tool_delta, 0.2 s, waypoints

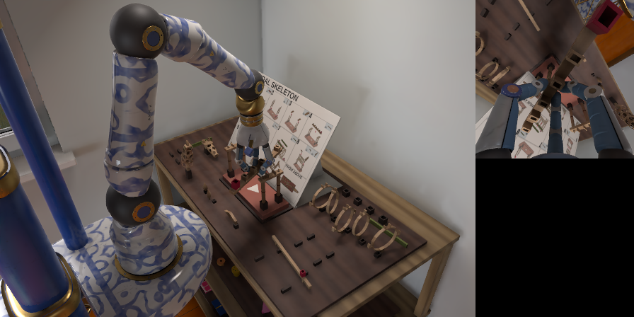R 12 628 854, 3 100 1, -79 2 61, 15, tips 0 -20 147, 11 8 144, -10 8 145. Base. Camera 833, -3 57 82, 100 6 0

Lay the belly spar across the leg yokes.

R465533501500500448486t500509496i497496498m503494498 B500500500
